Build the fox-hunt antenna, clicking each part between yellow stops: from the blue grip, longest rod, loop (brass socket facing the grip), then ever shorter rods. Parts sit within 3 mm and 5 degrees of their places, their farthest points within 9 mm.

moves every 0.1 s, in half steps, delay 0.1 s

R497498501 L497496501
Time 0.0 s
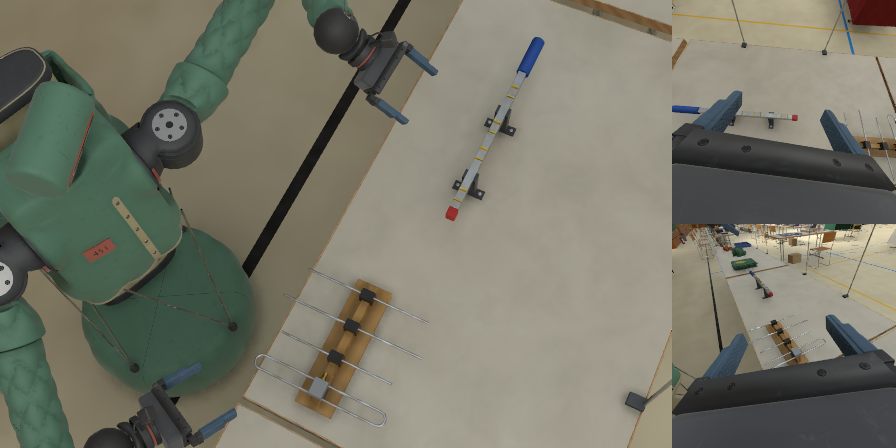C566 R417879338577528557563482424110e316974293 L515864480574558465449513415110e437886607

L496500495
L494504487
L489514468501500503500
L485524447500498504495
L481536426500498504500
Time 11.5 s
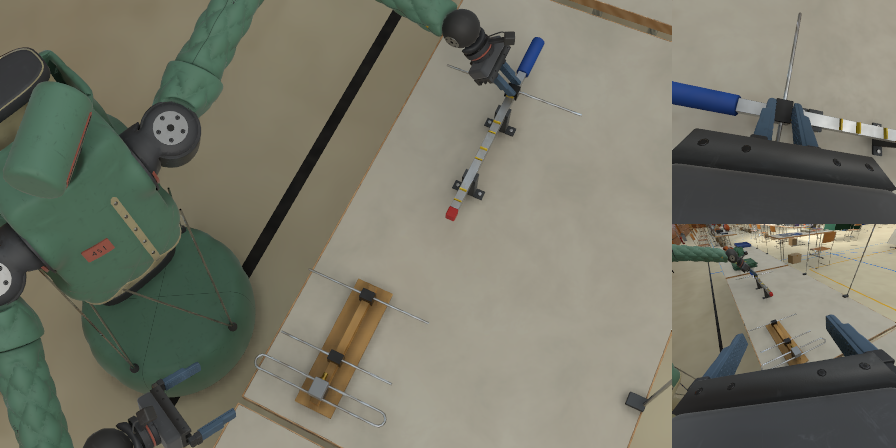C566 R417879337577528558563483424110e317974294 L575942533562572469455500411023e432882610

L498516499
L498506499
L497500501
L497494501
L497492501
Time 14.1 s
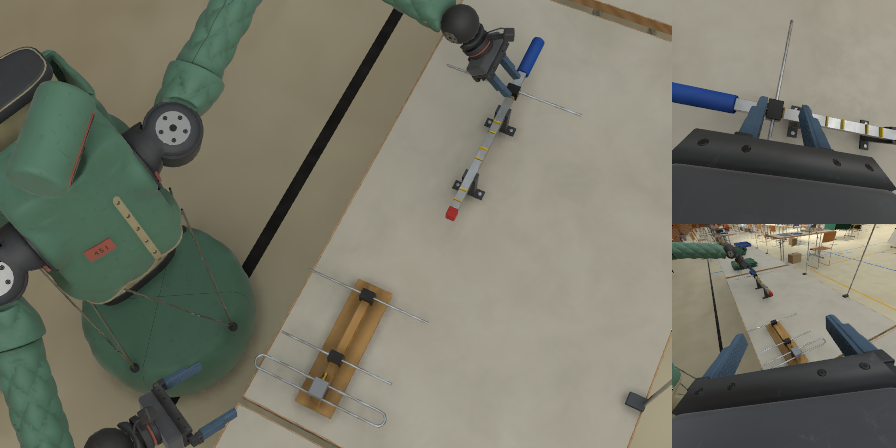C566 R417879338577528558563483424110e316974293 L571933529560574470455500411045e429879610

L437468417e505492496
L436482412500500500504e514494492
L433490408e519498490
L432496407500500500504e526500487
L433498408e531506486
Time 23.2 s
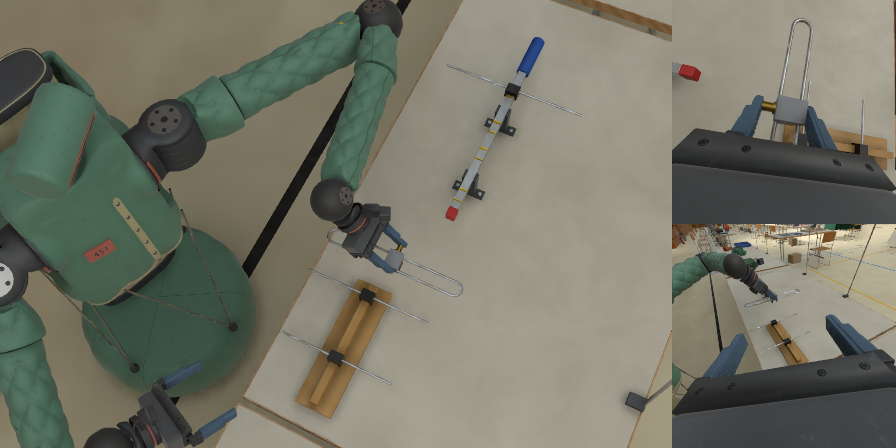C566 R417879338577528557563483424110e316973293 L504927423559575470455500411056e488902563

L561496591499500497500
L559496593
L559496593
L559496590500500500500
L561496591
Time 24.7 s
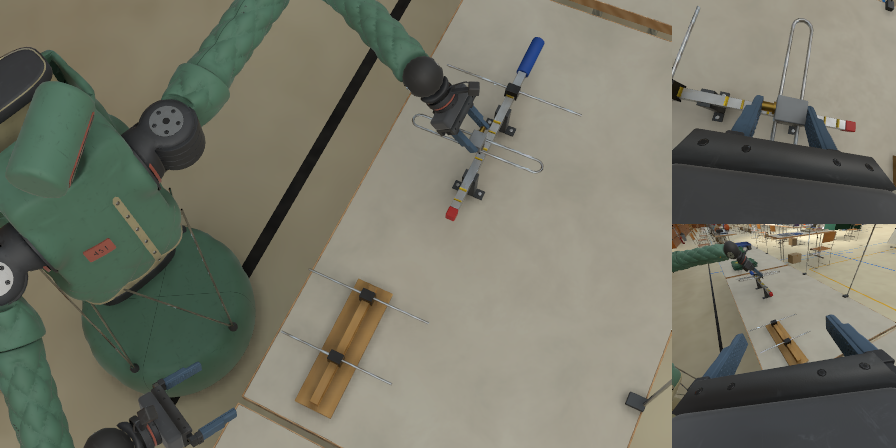C566 R417879338577528558563483424110e316973293 L554928496560574469454499411056e439900608

L550516578
L540522563
L528526544
L514524524
L504516509
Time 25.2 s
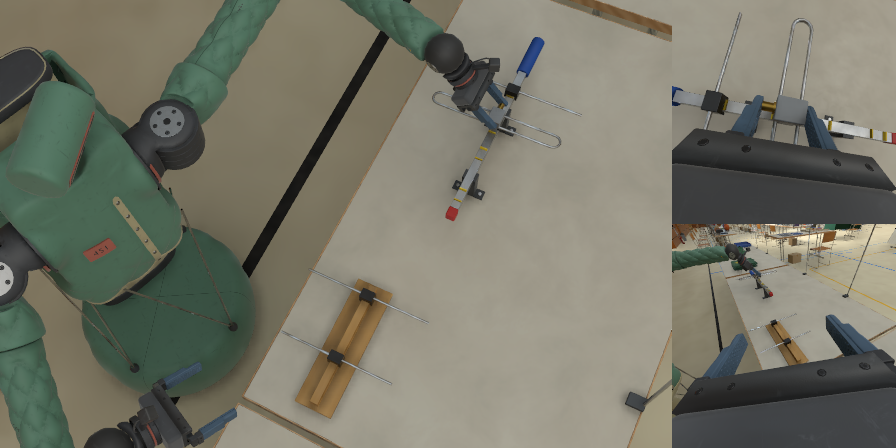C566 R417879338577528558563483424110e316974293 L564935510560574469455500411056e435899610

L498506503
L497500501
hold
hold
L497500498
L494504499
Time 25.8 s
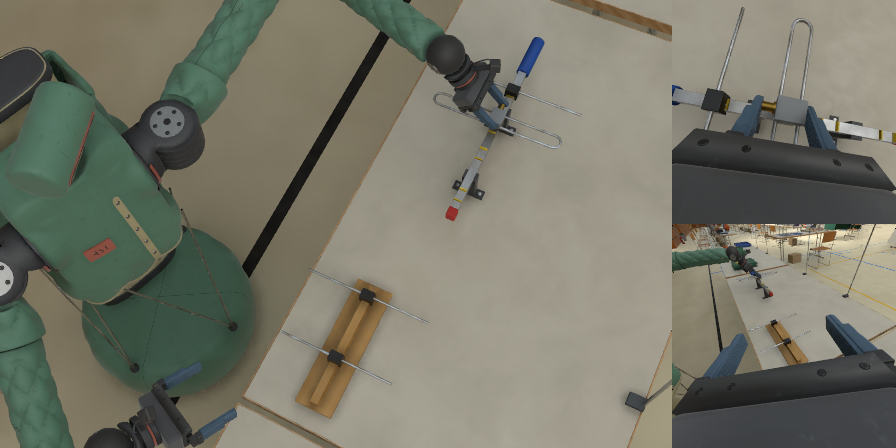C566 R417879338577528558563483424110e316974293 L564936511560574469455500411056e435899610

L496508500
L497510501
L498512499500502500500
L497514498
L497514501
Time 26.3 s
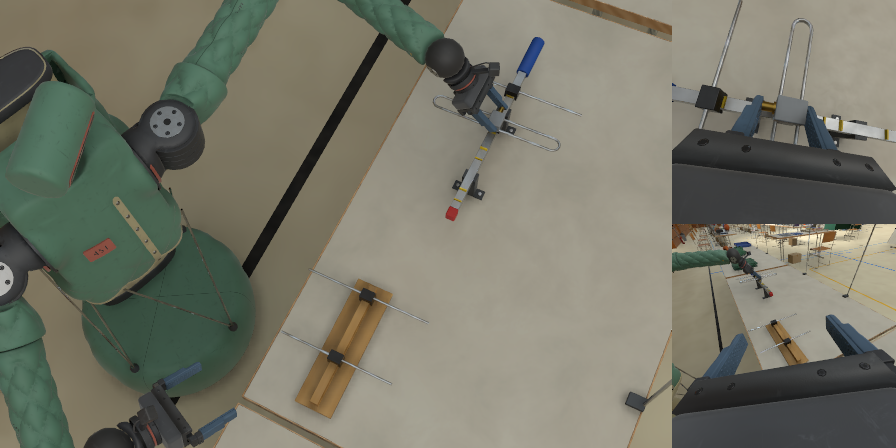C566 R417879338577528558563483424110e316973293 L564940511559574469454500411056e435898610

L497514501
L497516501
L497524501
L497530501e513508494
L498532499
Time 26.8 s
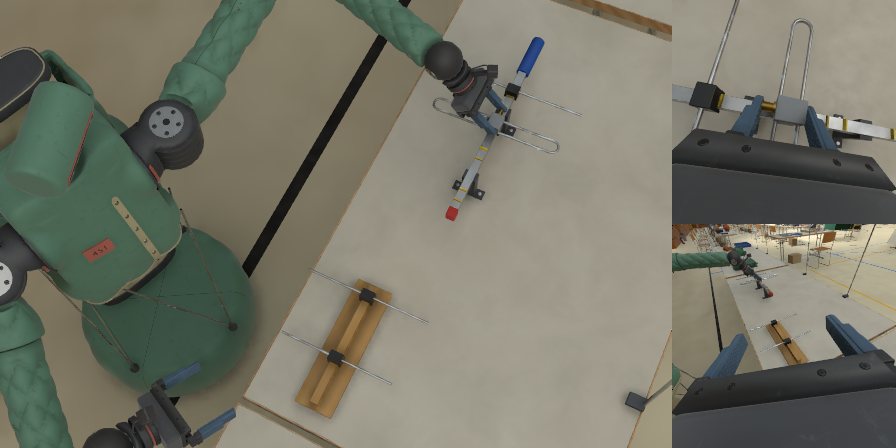C566 R417879337577528558563483424110e316973294 L563942511561572468454500411056e434898610

L498532499
hold
hold
hold
L498512499
L498504499
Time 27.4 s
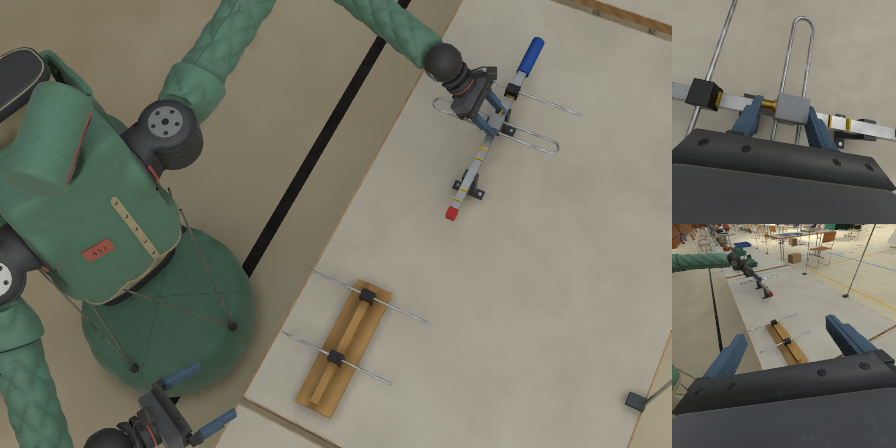C566 R417879337577528558563483424110e317973294 L563943511561573468455500411056e434899610

L498498499
L498494499
L498492499
hold
hold
hold
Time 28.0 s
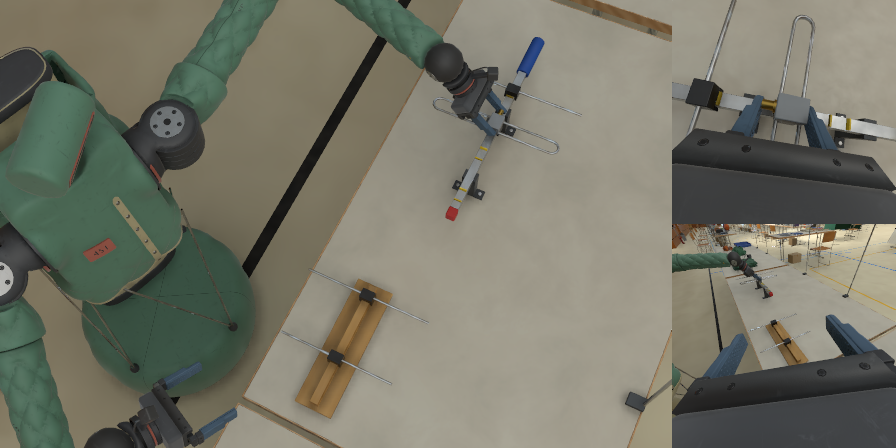C566 R418879338577528558563483424110e316973293 L563944511560574469454500411056e434899610

L498492499500500500522
L498494499
hold
hold
L497498501
hold
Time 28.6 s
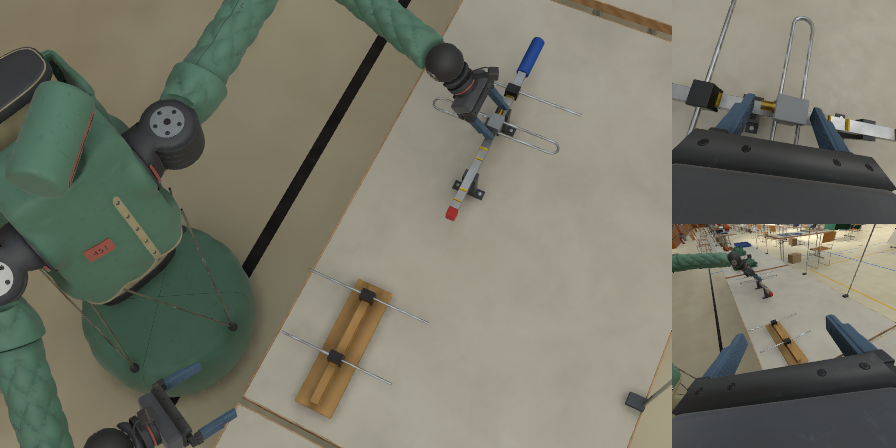C566 R417879337577528558563483424110e316973293 L563943510560574469454500411078e435899610

hold
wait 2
L497492501
L497484501
L497466501
L498444499
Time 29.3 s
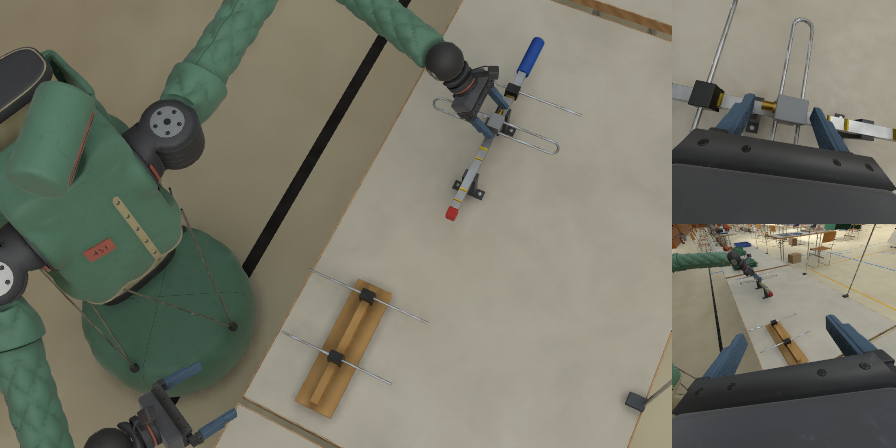C566 R417879338577528558563483424110e316973293 L563941511560574469454500411078e434898610

L498422499
L498410499
L497414501
L497424501
L497446501
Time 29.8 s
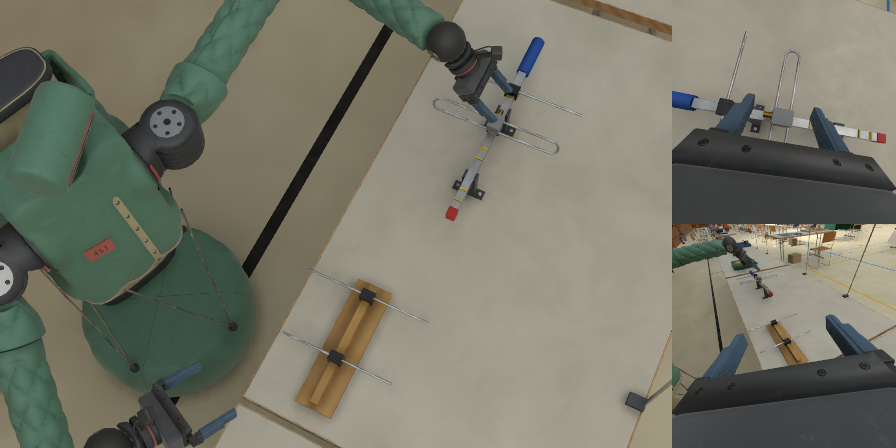C566 R417879337577528558563483424110e316973293 L563921511560574469454500411078e436897610

L497466501
L499484502
L497492501
hold
hold
hold
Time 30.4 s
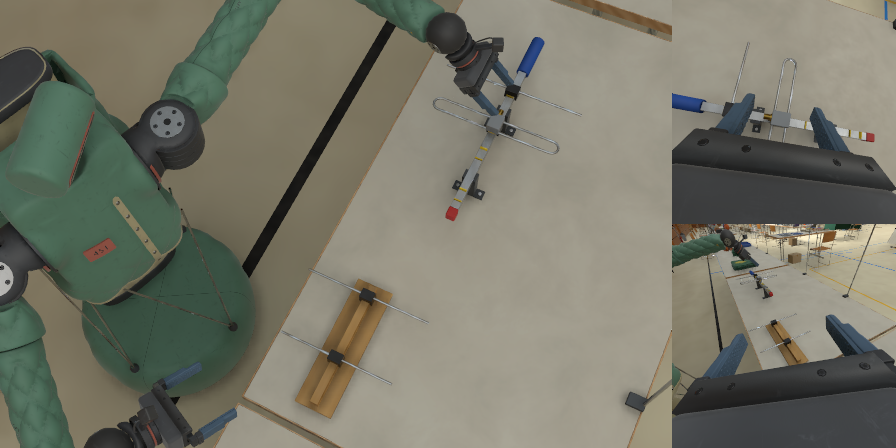C566 R417879338577528558563483424110e316973293 L563916511560574469454500411078e436897609

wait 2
L496496500
L494494499
L491494495500498500500e507490495
L490494494e505480496
L487494495501498498500e502478497
L485490494499496497500e502482497
L484492491e502480497
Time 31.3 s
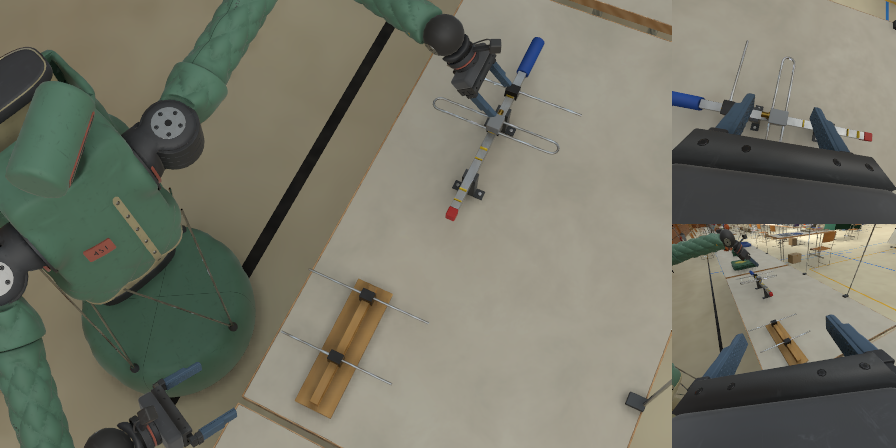C566 R417879337577528558563483424110e316974293 L561916510561574470456500410078e435893610

L484492488499496497500e503474495
L480492486e501466494
L480492483501496498500e501462494
L478490482e501464494
L475490479499498497500e503462490
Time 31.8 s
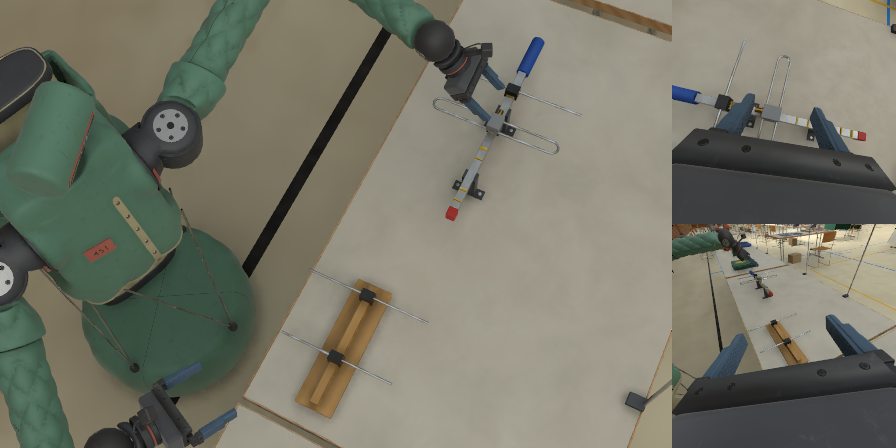C566 R417879338577528558563483424110e316973293 L557915506563573473459501409078e433884609

L476492477499498497500e500458493
L474492473e504456489
L472492472501498498500e506454485
L470494468e506454485
L469496466e508452482
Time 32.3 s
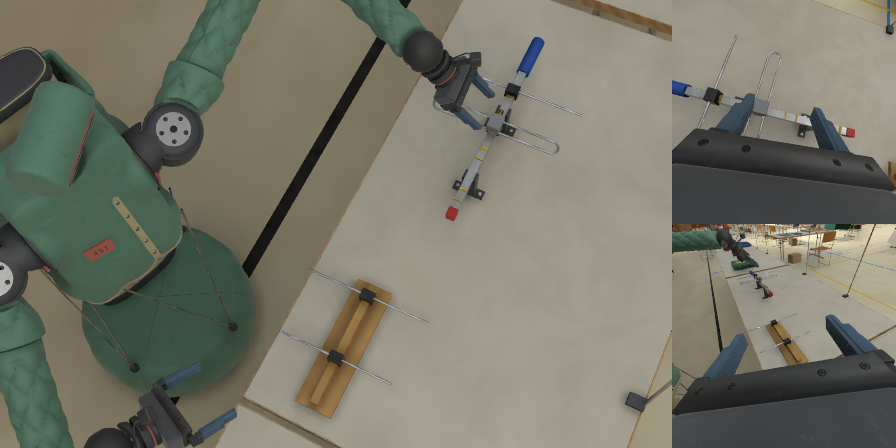C566 R417879338577528558563483424110e316973293 L551914499565572474461502408078e431872607

L468498463498500499500e509452480
L469498461e510452478
L468500460e513454478
L468502460500502500500e515456474
L466504459e515458474
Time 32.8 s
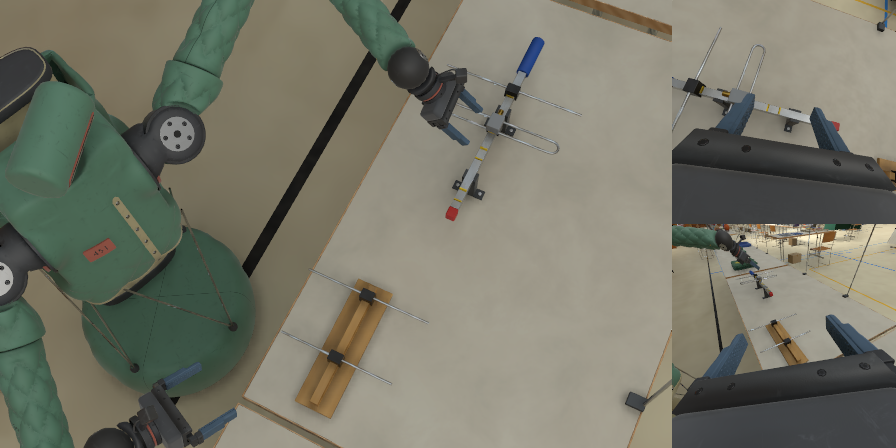C566 R417879337577528558563483424110e316973293 L544914489565571474461502408078e431858603

L466504459500504500500e516458472
L466506459e519460472
L468506460499504502500e521464473
L467508462501504503500e521468473
L469508466501504503500e521470473
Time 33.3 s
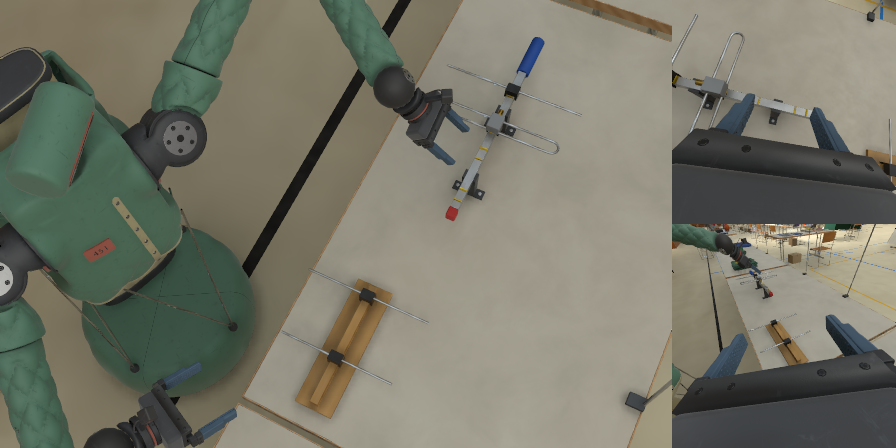C566 R417879337577528558563483424110e316973293 L536916479564572472459502409078e433849598

L470510468e520474474
L473508470499502502500e521480475
L474508473499504502500e520482477
L476508477499504502500e519484479
L479506481501502503500e518486481
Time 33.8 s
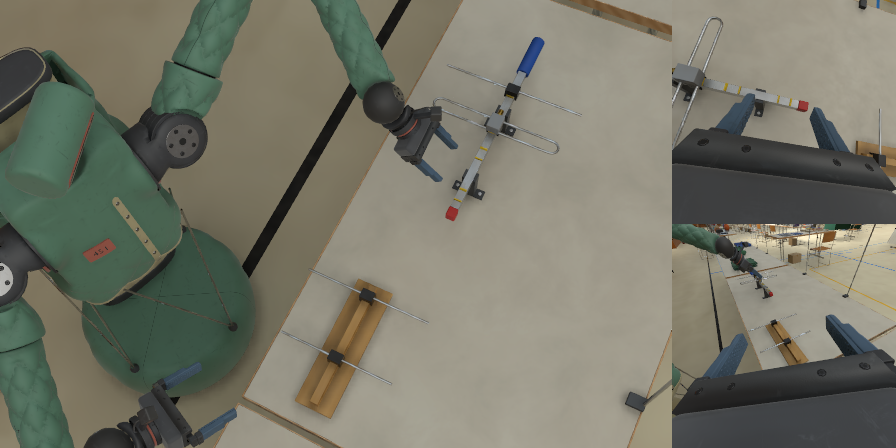C566 R417879338577528558563483424110e316973293 L529920470561573470456501410078e436840591

L483504485501502503500e517492482
L486502487e514494487
L491500492e515498490
Le513502494
hold
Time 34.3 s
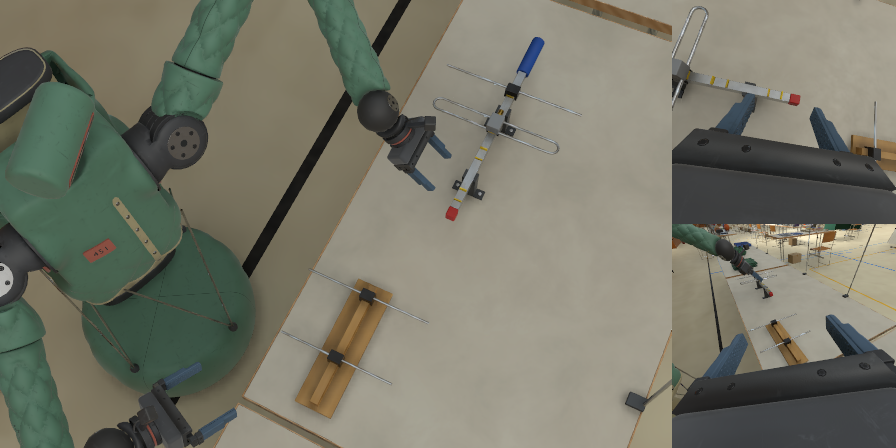C566 R417879337577528558563483424110e316973293 L526922467560574470455500411078e437838589

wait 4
L496496500
hold
hold
hold
L491496492
L482498483499500502500
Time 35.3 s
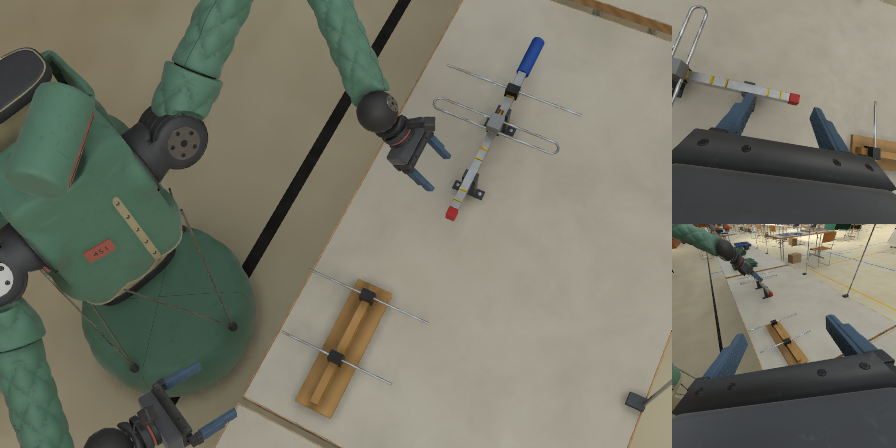C566 R417879338577528558563483424110e316973293 L526922467560574470455500411078e437838589

L467500465501500503500
L452502447501500503490e552518479
L439506430502500504500e568526470
L431508420502500504478e580534466
L427510416501502505500e589542455
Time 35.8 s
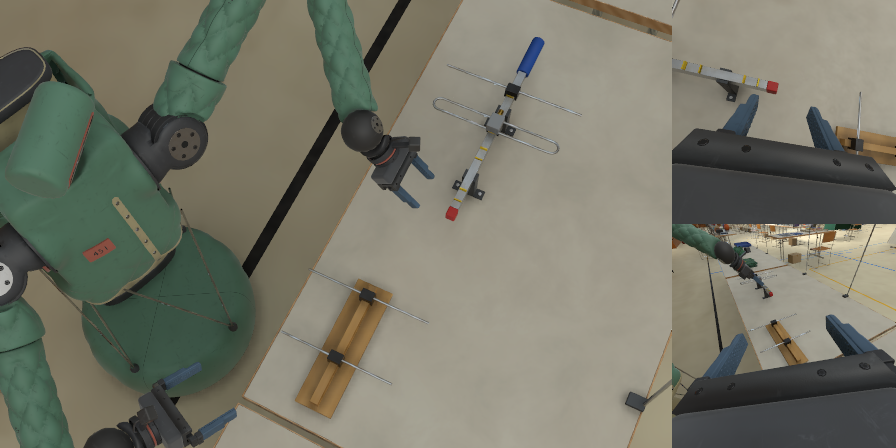C566 R417879337577528557563483424110e316973293 L513923452558576471455500411056e449842583

L429506419501500505491e591540447
L441504435e580540450
L451504446501500503500e577558459
L457502454501502503500e572564463
L461504456e555520449
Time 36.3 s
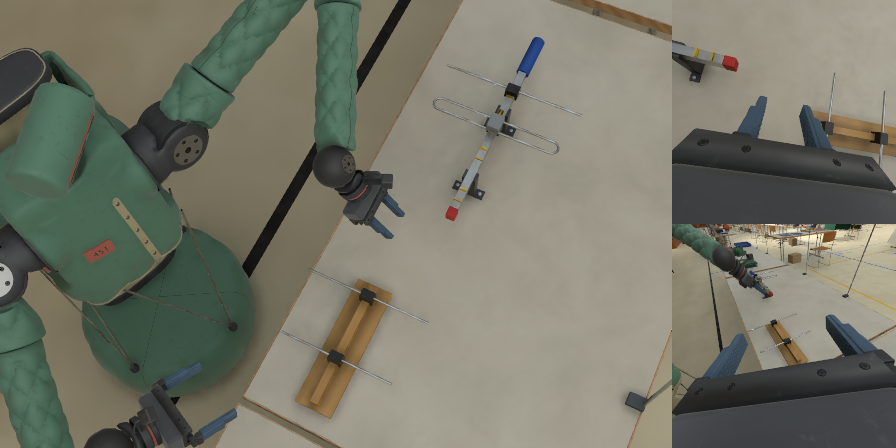C566 R417879337577528558563483424110e316973293 L499925435555579472455500411047e468854573

L458506453501500503500e529440422
L452508447501500503497e518404406
L448510442501502503500e522416399
L451520441500502504497e527438391
L451530437501500505500
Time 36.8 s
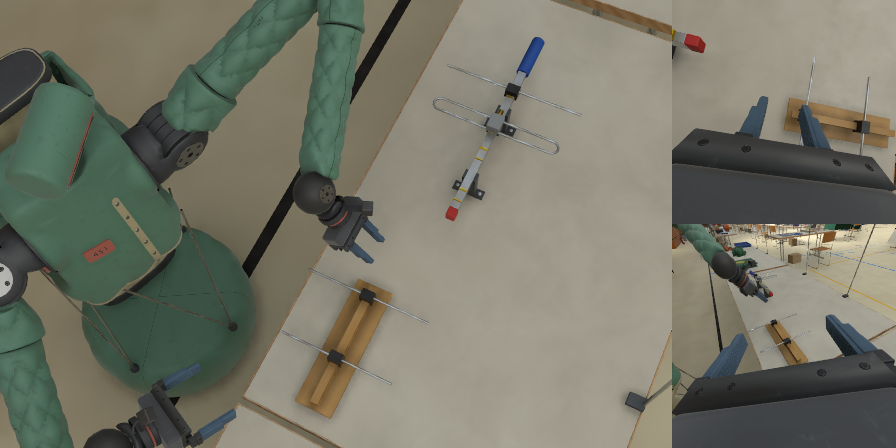C566 R417879337577528558563483424110e316973293 L487929420553580473455500411044e474836551

L458542441
L466552448501500503500
L481548468e541516429
L491540483499502502500e537530457
L498524496e525524477
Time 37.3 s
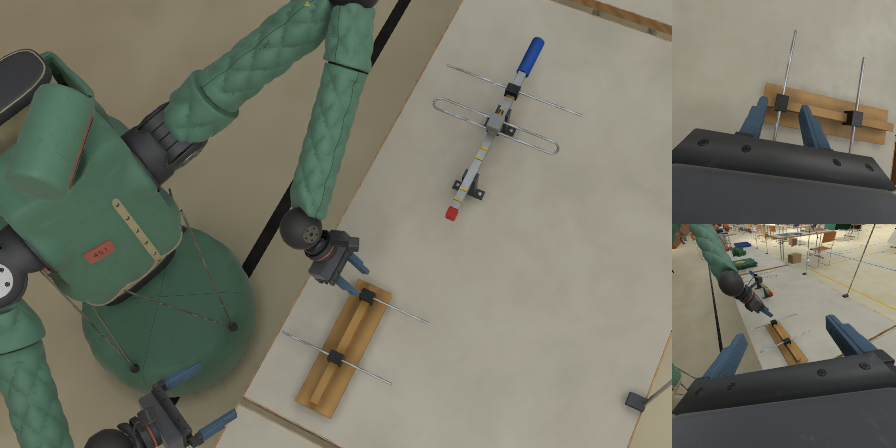C566 R418879337577528558563483424110e317973293 L480942409551582474455500411044e483834529

L500510500
hold
L498498499
hold
hold
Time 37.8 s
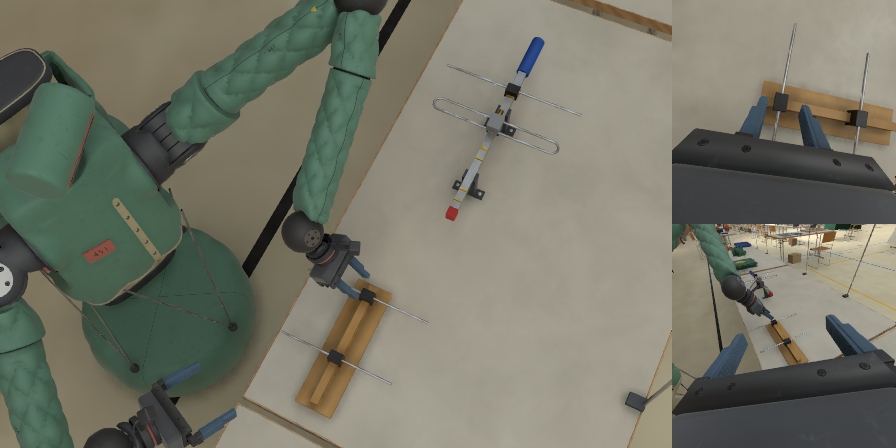C566 R417879337577528557563483424110e316973293 L481944409551582474455499411044e484835528

L505510499
L512524495
L516540493
L514546492500498500500
L509536496
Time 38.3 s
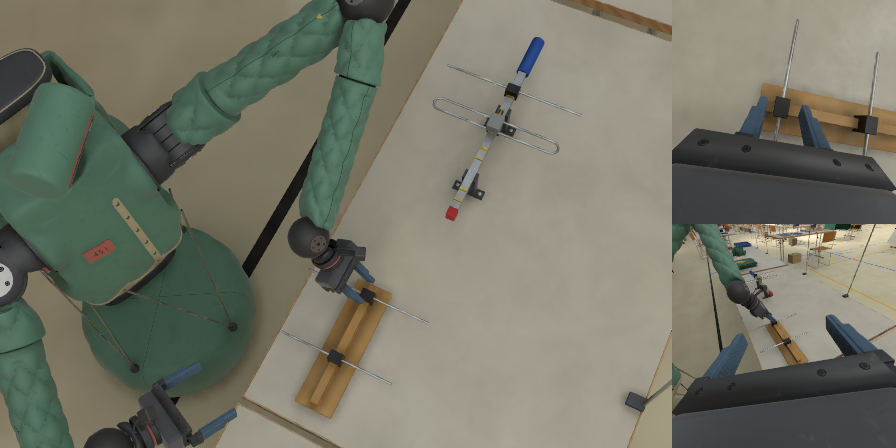C566 R417879337577528557563483424110e316973293 L484950408551582474455499411044e487837525

L504522498
L500508500
hold
hold
L497496501500500500460
L497496501500500500460
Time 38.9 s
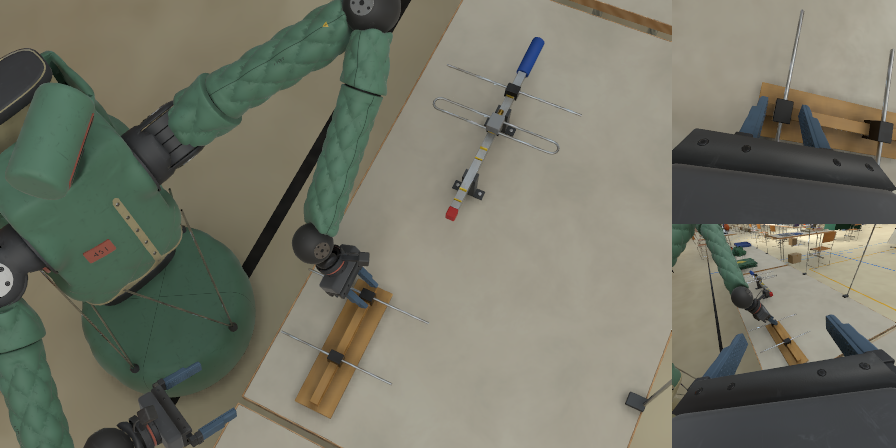C566 R417879338577528558563483424110e316973293 L485955407551582474456499410044e490841522

L497496501501500498460
hold
L498498499500500500477
hold
hold
L497498501
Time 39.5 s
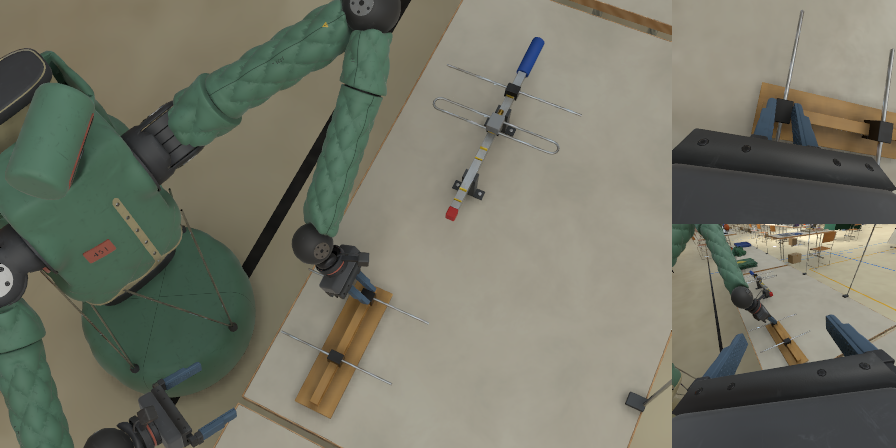C566 R417879338577528558563483424110e316973293 L485955407551582474456500410023e490840522

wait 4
L497490501
L497478501
L501456503e483476509
L503434506
L512418519
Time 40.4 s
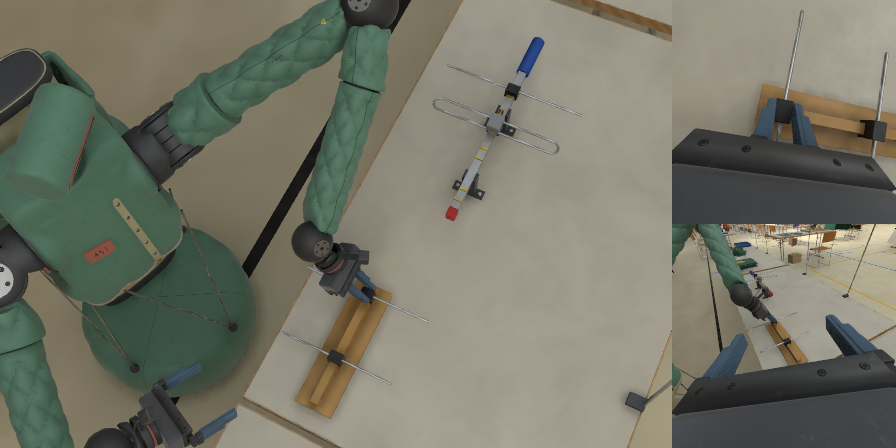C566 R418879337577528558563483424110e317973293 L485949408551582474456499410023e486836526

L525412533
L541420552
L552436565e467536608
L556458570
L556472567503500499500
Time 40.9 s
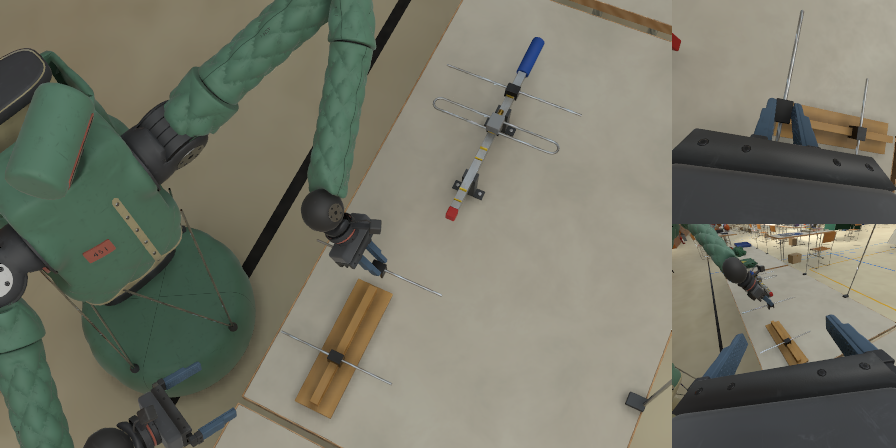C566 R417879338577528558563483424110e317973293 L495930419551582474455499411023e476844556

L552484565
L548492560e481558568
L546496559e467508545
L551496564e445450531
L556492574501500498500e436442534
